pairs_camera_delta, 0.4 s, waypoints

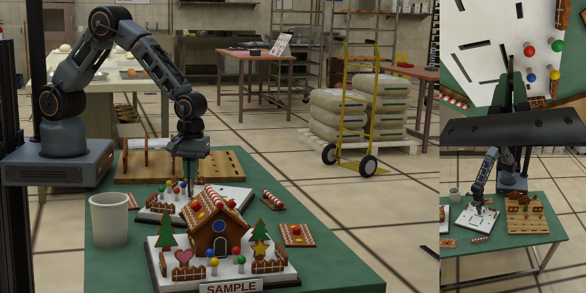R -80 73 1559, -1 97 24, -96 -8 27, 7. Base. Camera 559, 1 -97 -25

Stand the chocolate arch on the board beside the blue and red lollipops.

position x=+0 y=+2 z=+1 rotation rx=-0.2 ry=+0.0 rz=-0.1 grip=-2 | base forward=+0 left=+0 turn_left=+0.0
